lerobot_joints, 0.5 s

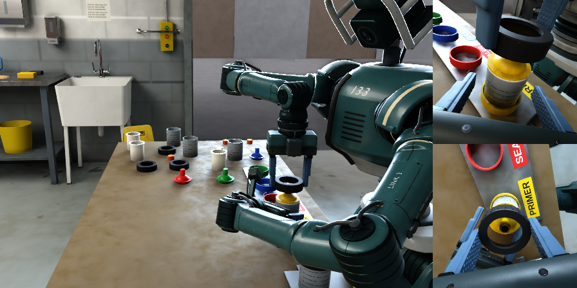R joints 96 8 -88 121 -83 90 -153, 260 30 128, 0 0 -100, -100 8 0, 67. L joints 60 44 -85 103 -42 73 -96, 274 45 54, -68 -66 -33, -70 72 -1, 82. Torso joints 388. Base. Camera 509 903 490, -8 -95 -29, -100 8 1
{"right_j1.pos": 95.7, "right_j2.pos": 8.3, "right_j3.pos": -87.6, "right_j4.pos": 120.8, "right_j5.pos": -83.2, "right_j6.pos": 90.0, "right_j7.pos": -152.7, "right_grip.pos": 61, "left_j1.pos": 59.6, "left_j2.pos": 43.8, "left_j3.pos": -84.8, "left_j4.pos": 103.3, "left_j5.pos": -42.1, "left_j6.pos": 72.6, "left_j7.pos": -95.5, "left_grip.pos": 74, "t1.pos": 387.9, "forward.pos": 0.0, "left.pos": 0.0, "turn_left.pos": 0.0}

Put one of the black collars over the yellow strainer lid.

{"right_j1.pos": 93.7, "right_j2.pos": 8.1, "right_j3.pos": -90.3, "right_j4.pos": 121.1, "right_j5.pos": -86.4, "right_j6.pos": 88.4, "right_j7.pos": -152.4, "right_grip.pos": 52, "left_j1.pos": 58.4, "left_j2.pos": 42.9, "left_j3.pos": -85.4, "left_j4.pos": 104.7, "left_j5.pos": -43.6, "left_j6.pos": 70.0, "left_j7.pos": -95.0, "left_grip.pos": 74, "t1.pos": 387.9, "forward.pos": -0.1, "left.pos": -0.1, "turn_left.pos": 0.0}
